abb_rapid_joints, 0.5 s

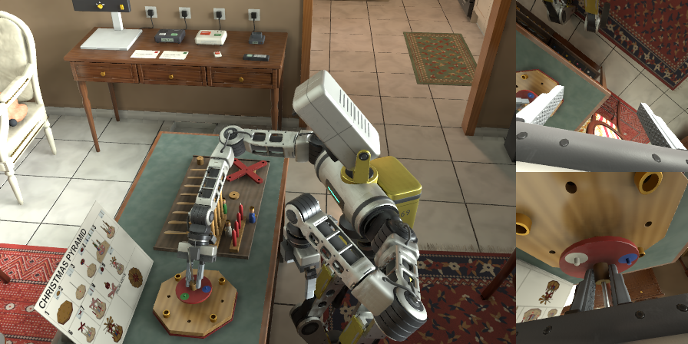R joints 88 36 -110 92 93 -29 -8, 534 -57 892, 32 56 -76, -87 50 0, 21. L joints 117 60 -80 121 -59 110 -112, 311 229 1150, 0 0 -100, 0 100 0, 110. Torso joints 417. Base. Camera 657 1003 2097, -24 -76 -60, -95 32 -2
T_ROB_R: MoveAbsJ [88.4,36.4,-110.5,91.7,93.4,-28.6,-7.9], vmax, fine, tool0;
T_ROB_R: g_MoveTo 20.7;
T_ROB_L: MoveAbsJ [116.9,60.1,-79.6,121.4,-59.4,110.4,-111.8], vmax, fine, tool0;
T_ROB_L: g_MoveTo 110.0;
Set_torso [416.7];
Set_base [0.0,0.0,0.0];

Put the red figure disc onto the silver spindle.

T_ROB_R: MoveAbsJ [85.9,35.3,-111.3,89.6,92.6,-26.4,-8.6], vmax, fine, tool0;
T_ROB_R: g_MoveTo 0.0;
T_ROB_L: MoveAbsJ [117.1,59.9,-79.4,121.0,-59.1,110.8,-111.8], vmax, fine, tool0;
Set_torso [414.1];
Set_base [-0.2,0.0,0.0];
